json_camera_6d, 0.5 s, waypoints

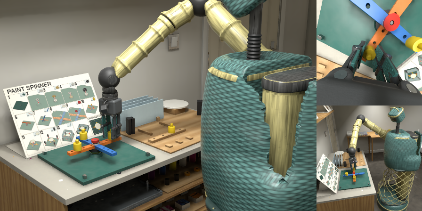R -192 112 1827, 1 95 30, -86 -15 49, 29. Base. Camera 731, -1 -96 -29
{"arm": {"position": [-0.192, 0.112, 1.827], "rotation": [-0.508, 0.264, -0.820, -0.861, -0.149, 0.486], "gripper": 0.029}, "base": [0.000, 0.000, 0.000]}

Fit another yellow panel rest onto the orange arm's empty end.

{"arm": {"position": [-0.191, 0.112, 1.827], "rotation": [-0.509, 0.264, -0.819, -0.861, -0.149, 0.486], "gripper": 0.046}, "base": [0.000, 0.000, 0.001]}
